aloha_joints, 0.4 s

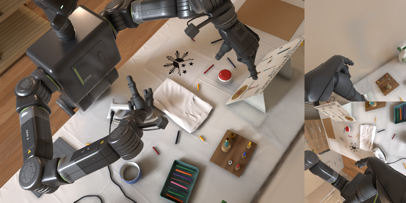R joints 97 34 -70 86 -30 86 -84, 362 -6 509, -76 64 12, 13 33 -93, 96, tips 15 -12 123, 23 106 124, 6 106 125, -10 40 66, -21 39 60. L joints 112 21 -54 61 61 -107 30, 578 180 573, 0 0 -100, -100 0 0, 72, tips 15 12 123, 15 -105 124, 6 -44 75, -10 -40 66, -21 -39 59. Torso joints 302. Base. Camera 794 -282 1270, -41 29 -86, 75 65 -14
[1.957, 0.371, -0.944, 1.058, 1.061, -1.859, 0.525, 0.75, 0.015, 0.012, 0.123, 0.015, -0.105, 0.124, 0.006, -0.044, 0.075, -0.010, -0.040, 0.066, -0.021, -0.039, 0.059, 1.688, 0.586, -1.222, 1.501, -0.520, 1.509, -1.468, 1.00, 0.015, -0.012, 0.123, 0.023, 0.106, 0.124, 0.006, 0.106, 0.125, -0.010, 0.040, 0.066, -0.021, 0.039, 0.060, 0.302, 0.000, 0.000, 0.000]

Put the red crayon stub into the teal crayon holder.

[1.957, 0.371, -0.944, 1.059, 1.061, -1.859, 0.525, 0.75, 0.015, 0.012, 0.123, 0.015, -0.106, 0.124, 0.006, -0.044, 0.075, -0.010, -0.040, 0.067, -0.021, -0.039, 0.060, 1.457, 0.541, -1.225, 1.489, 0.004, 1.311, -1.072, 1.00, 0.015, -0.012, 0.123, 0.023, 0.106, 0.124, 0.006, 0.106, 0.125, -0.010, 0.041, 0.066, -0.021, 0.039, 0.060, 0.302, 0.000, 0.000, 0.000]
